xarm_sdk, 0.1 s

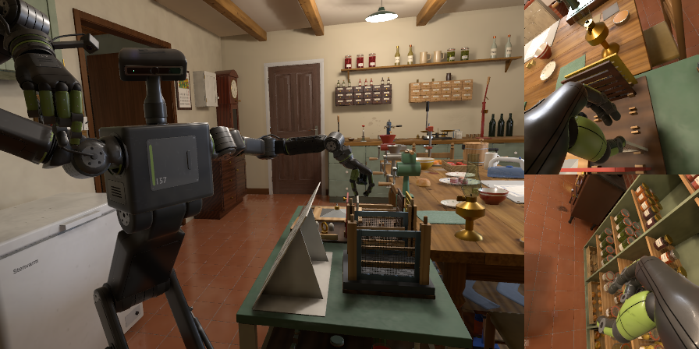R 374 -357 488, 0 0 -100, 100 0 0, 22, tips 15 21 124, 15 72 125, 6 43 74, -10 40 66, -21 39 60. L 337 657 199, 1 -6 -100, -65 -76 4, 22, tips 15 -28 124, 24 -66 126, 7 -65 125, -10 -40 66, -21 -39 59. Base. Camera 990 -547 514, -69 70 -17, 72 69 -4
right.set_servo_cartesian([374.1, -357.0, 487.6, -179.9, -0.1, 90.0])
right.set_gripper_position(191)
right.move_thumb(14.6, 21.1, 124.2)
right.move_index(15.2, 72.0, 125.1)
right.move_middle(6.0, 43.5, 74.4)
right.move_ring(-10.1, 40.1, 65.9)
right.move_little(-21.3, 39.3, 59.5)
left.set_servo_cartesian([337.1, 657.2, 199.1, 177.8, -2.9, -40.6])
left.set_gripper_position(197)
left.move_thumb(15.1, -28.3, 124.5)
left.move_index(23.7, -65.5, 125.7)
left.move_middle(6.6, -65.5, 125.4)
left.move_ring(-9.8, -40.3, 66.0)
left.move_little(-21.1, -38.8, 59.4)
base.move(0.0, 0.0, 0.0)

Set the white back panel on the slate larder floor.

right.set_servo_cartesian([374.1, -356.9, 487.8, -179.9, 0.0, 90.0])
right.move_thumb(14.8, 21.0, 124.2)
right.move_index(15.0, 72.2, 125.1)
right.move_middle(6.0, 43.5, 74.5)
right.move_little(-21.0, 39.3, 59.7)
left.set_servo_cartesian([300.0, 703.3, 194.8, 177.9, -1.2, -52.4])
left.move_thumb(14.7, -28.1, 124.9)
left.move_index(23.7, -65.4, 125.6)
left.move_ring(-9.9, -40.4, 66.2)
left.move_little(-20.8, -38.8, 59.4)
base.move(-0.1, 0.2, 0.0)
